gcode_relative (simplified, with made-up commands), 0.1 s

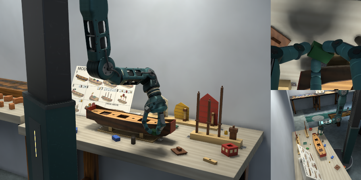R 355 -33 833, 0 0 -100, 3 100 0, 25, tips 0 -19 151, 19 11 152, -19 11 152. Base. Camera -576 -1184 1377, 56 79 -24, 81 -58 0

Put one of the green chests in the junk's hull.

G91 G1 X0.4 Y7.7 Z5.1 A-0.1 B0.0 C3.9 S10.1
